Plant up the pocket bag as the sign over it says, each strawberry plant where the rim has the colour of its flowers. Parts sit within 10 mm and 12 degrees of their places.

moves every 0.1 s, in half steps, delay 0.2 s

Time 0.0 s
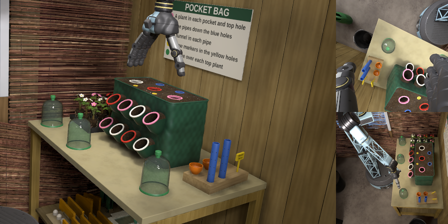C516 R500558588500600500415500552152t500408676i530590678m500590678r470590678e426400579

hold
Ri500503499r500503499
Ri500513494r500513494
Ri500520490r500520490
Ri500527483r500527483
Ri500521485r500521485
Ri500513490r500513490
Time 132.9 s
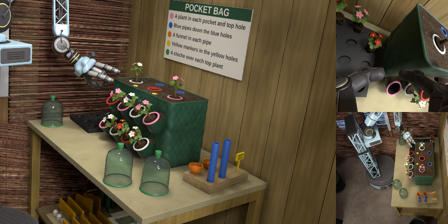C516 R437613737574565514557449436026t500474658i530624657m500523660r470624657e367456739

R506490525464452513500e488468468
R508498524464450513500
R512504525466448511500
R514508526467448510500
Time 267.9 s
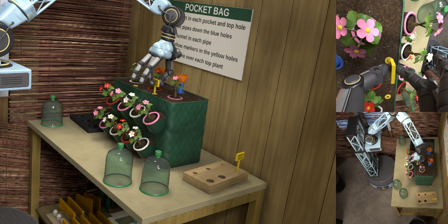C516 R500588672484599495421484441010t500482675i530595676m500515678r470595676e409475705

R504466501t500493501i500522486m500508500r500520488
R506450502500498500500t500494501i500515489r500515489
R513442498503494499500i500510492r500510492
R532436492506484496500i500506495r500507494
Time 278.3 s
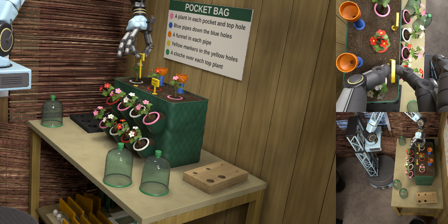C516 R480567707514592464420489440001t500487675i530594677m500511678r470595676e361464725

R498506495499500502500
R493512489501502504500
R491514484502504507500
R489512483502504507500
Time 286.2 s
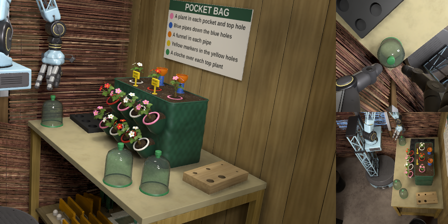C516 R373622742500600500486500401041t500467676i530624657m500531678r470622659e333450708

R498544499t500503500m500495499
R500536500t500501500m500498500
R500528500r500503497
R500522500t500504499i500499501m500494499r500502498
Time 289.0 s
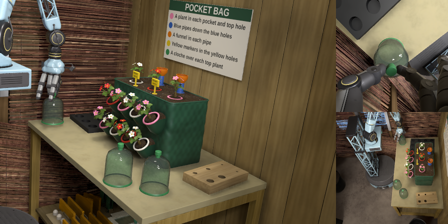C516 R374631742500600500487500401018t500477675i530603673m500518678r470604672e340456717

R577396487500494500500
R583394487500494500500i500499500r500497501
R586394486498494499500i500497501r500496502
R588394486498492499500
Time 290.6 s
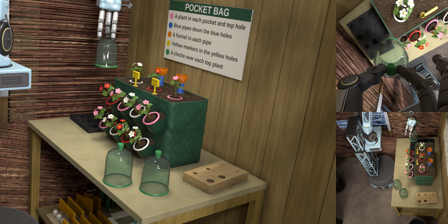C516 R440548731499600499505500400018t500477675i530594676m500518678r470594676e346437676

R619456482501492498500
R612478484500494500500
R596494485500496500500
R569502490500496500500
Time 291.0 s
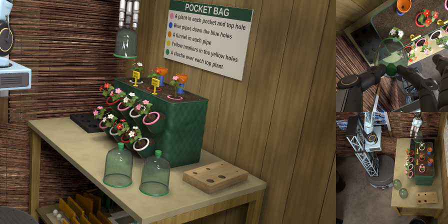C516 R460536727500600500510500400018t500477675i530594676m500518678r470594676e355441686

R543502492
R520500497
hold
R500500500499500497500
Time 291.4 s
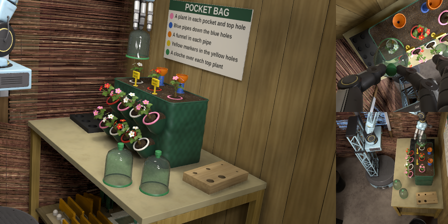C516 R476536724499600500513500401018t500477675i530594676m500518678r470594676e366447694

hold
R498498499501500498500
hold
hold
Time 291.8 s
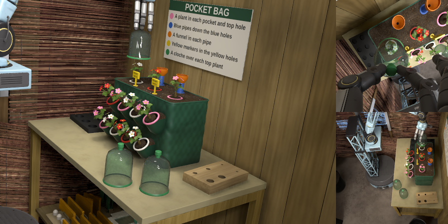C516 R476536724500600499513499401018t500477675i530594676m500518678r470594676e366447695

R500510500
R500520500
R500526500
R500526500
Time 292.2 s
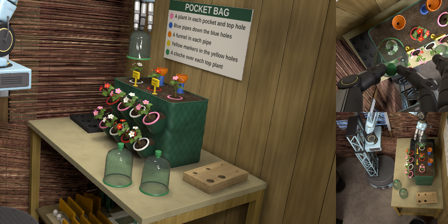C516 R476537724500600500513500401018t500477675i530594676m500518678r470594676e366447694

R500532500
R498538499
R498548499
R500554500
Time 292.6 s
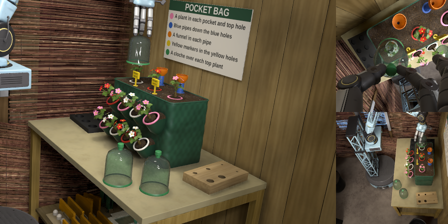C516 R476543724500600500513500401018t500477675i530594676m500518678r470594676e367448696

R500558500
R500556500e508514524
R498554499e508514524
R500550500e510512519
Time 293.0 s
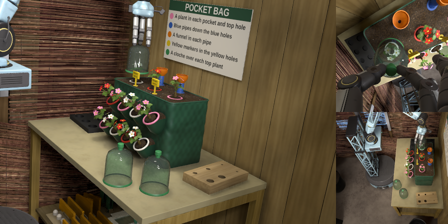C516 R476554725500600500513500401018t500477675i530594676m500518678r470594676e368449698

R500540500
R501526498
R500512500
R500504500
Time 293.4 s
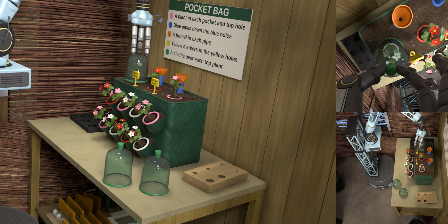C516 R476564724500600500513500401018t500477675i530594676m500518678r470594676e370452702

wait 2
Rt500509497m500486495
Rt500503499m500495498
Rt500499500m500501500
hold
Rt500499500
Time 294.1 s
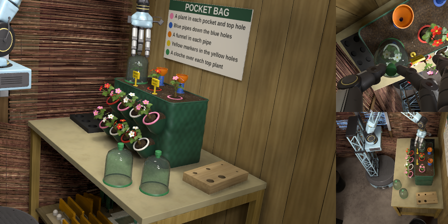C516 R476565724500600500513500401019t500476675i530594676m500518678r470594676e371452703

Rt500499500m500501500
Rt500497500i500502499m500503500r500502499
Rt500495500i500511495m500507500r500511494
Ri500520489r500517491
Rt500498500m500504500r500517490
R500498500t500499500i500515490m500502500r500515490
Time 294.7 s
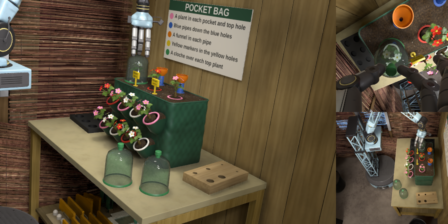C516 R476565724500600500513500401027t500472676i530598674m500523678r470598675e371452703

R500484500t500496500i500511492m500505500r500513491
R500468500i500509493m500505500r500510492
R499456496
R499454485i500503497
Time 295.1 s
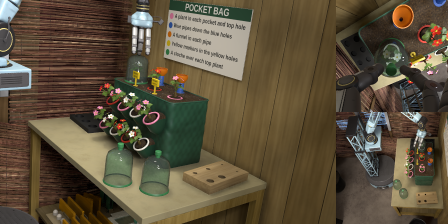C516 R476564724500600500513500401035t500469676i530619662m500528678r470618662e370452702

R498462457499498502500r500502499
R496478427
R495506399500498500500
R497528382500496500500
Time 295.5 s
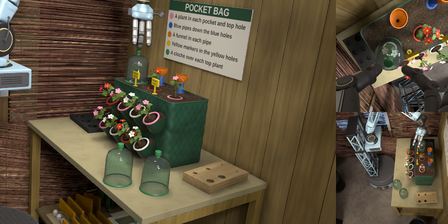C516 R476555721500600500513500401042t500466676i530624657m500531678r470624657e368449698

R496544378
R498554379500496500500
R495558382
R495560382498498499500
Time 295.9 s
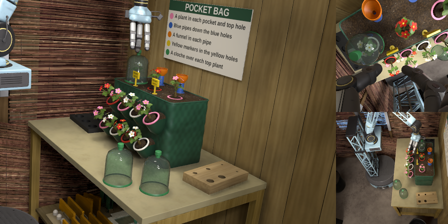C516 R475559699500600500515500401042t500466676i530624657m500531678r470625657e368445689

R497562382498498499500
R498564385498496499500
R499564383
R498564385498498499500
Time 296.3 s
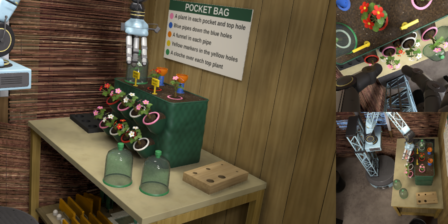C516 R473572675500600500518500402042t500466676i530624657m500531678r470625657e374445683

R498566385500498500500
R498566385500496500500
R500568386
R501570390498498499500
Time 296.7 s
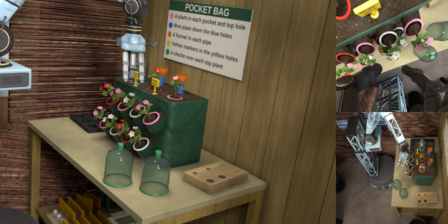C516 R473585651499600501520501402042t500466676i530624657m500531678r470625657e384448679

R504574391498498499500
R506578392
R507578394498498499500
R505576400e576546453
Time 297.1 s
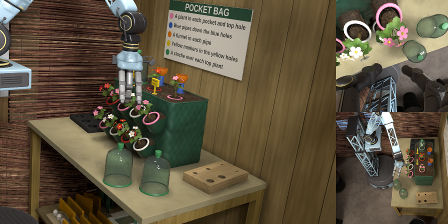C516 R473600628499600501522501402042t500466676i530624657m500531678r470625657e399453672

R506568411499498497500e566544451
R504558427e554538455
R503540448
R502524469
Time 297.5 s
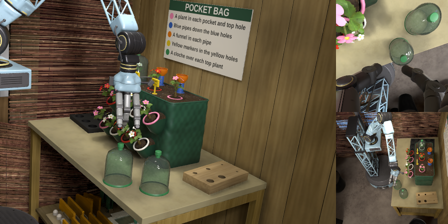C516 R474615608499600500523501403042t500466676i530624657m500531678r470625657e415463662

R502510484
R500504494500498500500
hold
hold
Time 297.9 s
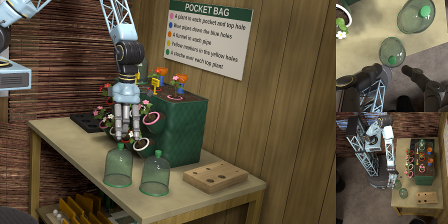C516 R474622600500600500524500403042t500466676i530624657m500531678r470625657e421467656

R499510502
R499524502
R500540500
R501548498t500502500m500498500
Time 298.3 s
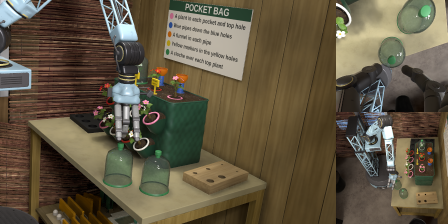C516 R474622600499600500524501403042t500466676i530624657m500531678r470625657e421467656

R500544500i500499501m500496499r500499501
R500536500t500505499i500496504m500491498r500496504
R500526500t500502500i500501500m500498500r500500499
R500522500t500502500i500501499m500498500r500501499
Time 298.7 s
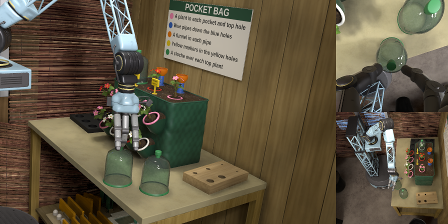C516 R474631600499600501524501403039t500467676i530624657m500530678r470625657e426472654

R500512500t500506498i500498501m500493498r500499500
Rt500500501i500501499m500500501r500503497
Rt500500501i500503497m500503501r500505496
Rt500499501i500506495m500502502r500506495
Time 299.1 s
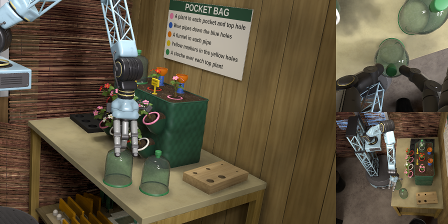C516 R474636600499600500524501403030t500471675i530621660m500524677r470621661e429474652

Rt500504500m500496500
Rt500505500m500495500
Rt500505500m500495500
Rt500505500m500495500
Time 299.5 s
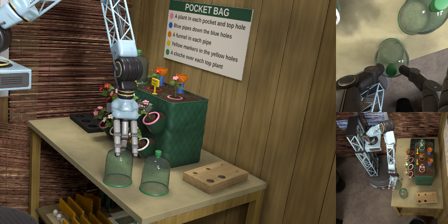C516 R474636600499600500524501403030t500472676i530622659m500524678r470624658e428474652

Rt500505500i500501499m500495500
Rt500502499m500497499
Rt500506497i500498501m500490496r500498502
Rt500511496i500495504m500483493r500494505
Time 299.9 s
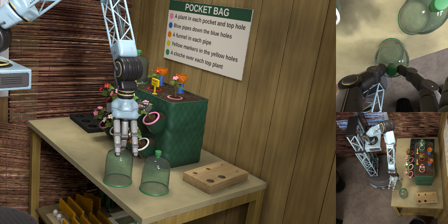C516 R474636600499600500524501403020t500476676i530624658m500520679r470624657e428474652

Rt500512495i500492506m500481492r500491508
R500500500t500513496i500493505r500492507
Ri500496503r500492506
Rt500512496i500499501r500492505
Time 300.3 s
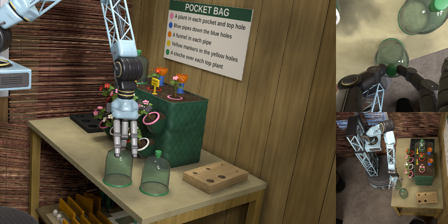C516 R474636600499600500524501403018t500477675i530612667m500518678r470618663e428474652

hold
hold
R500484500
R501466503i500499500r500504497
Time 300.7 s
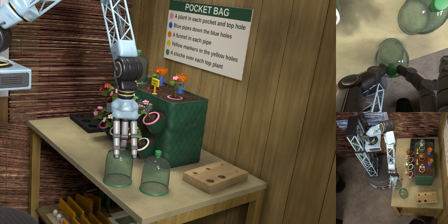C516 R474636600499600500524501403018t500477675i530609670m500519678r470604673e429474652

R506434506
R515410512
R526388516500498500500i500495503
R536382519500496500500i500493504
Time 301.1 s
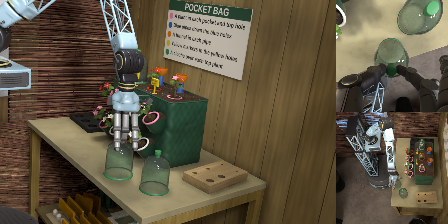C516 R475627600500600500524501403018t500477675i530607670m500519678r470602674e425471654

R547380517500496500500
R556384515
R566386512499496502500i500497501
R569390514e490494516
